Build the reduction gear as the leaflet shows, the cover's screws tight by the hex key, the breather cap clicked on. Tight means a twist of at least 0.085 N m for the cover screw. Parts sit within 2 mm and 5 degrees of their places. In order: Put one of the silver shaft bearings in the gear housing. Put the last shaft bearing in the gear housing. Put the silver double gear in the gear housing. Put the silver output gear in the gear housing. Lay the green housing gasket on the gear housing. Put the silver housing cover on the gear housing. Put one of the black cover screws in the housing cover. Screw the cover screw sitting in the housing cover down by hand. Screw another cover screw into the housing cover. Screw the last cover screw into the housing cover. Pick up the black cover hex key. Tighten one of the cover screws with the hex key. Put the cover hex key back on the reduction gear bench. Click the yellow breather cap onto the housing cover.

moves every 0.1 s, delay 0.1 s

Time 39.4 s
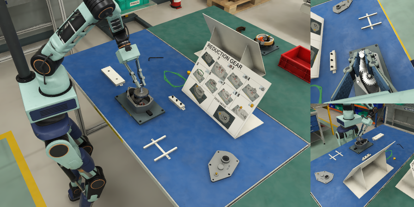C542 R478725535539572443417501444015e448614511

R500511500
R499504501
hold
hold
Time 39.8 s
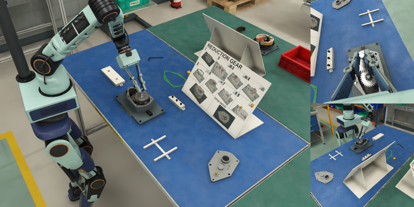C542 R478729535539572443418500443015e450616512

R500499500
hold
R500501500
R500503501
R500505501
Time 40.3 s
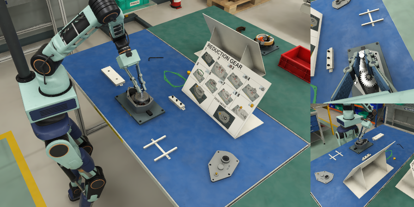C542 R478730535539572443418500443015e451617512

R499506501
R499505500
R500504500
hold
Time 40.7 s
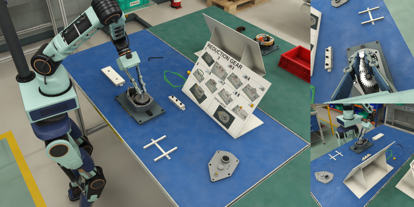C542 R478733535539572443418500443015e452619513

hold
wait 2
R499500500
R499501500499499500500
R499503500
